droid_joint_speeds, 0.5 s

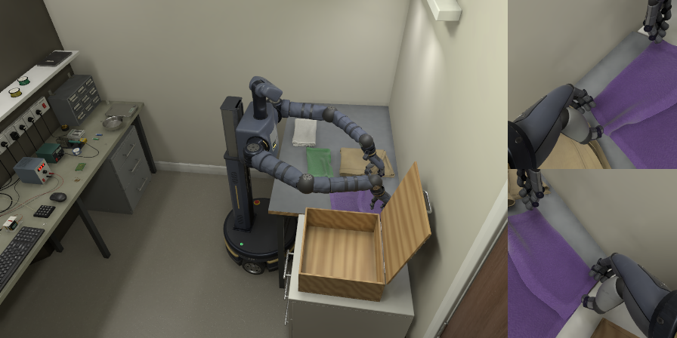R joints 89 30 -91 48 96 -65 -6, 710 -244 69, -22 -5 -97, 89 41 -22, 40, tips 15 19 124, 21 74 125, 4 74 126, -13 75 121, -28 76 109. L joints 87 6 -85 57 68 -73 51, 671 -17 70, -22 -4 -98, -98 6 21, 40, tips 15 -19 124, 21 -74 125, 4 -74 125, -13 -75 122, -28 -77 109. Torso joints 590. Base. Camera 547 -1622 1517, -24 70 -67, 96 27 -7

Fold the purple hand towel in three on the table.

[-0.10, 0.01, -0.03, 0.08, -0.20, 0.40, 0.21, 0.59, 0.000, 0.000, 0.000, 0.000, 0.000, 0.000, 0.000, 0.000, 0.000, 0.000, 0.000, 0.000, 0.000, 0.000, 0.000, -0.03, -0.08, -0.19, -0.14, -0.18, 0.31, 0.03, 0.59, 0.000, 0.000, 0.000, 0.000, 0.000, 0.000, 0.000, 0.000, 0.000, 0.000, 0.000, 0.000, 0.000, 0.000, 0.000, -0.004, 0.000, 0.000, 0.000]
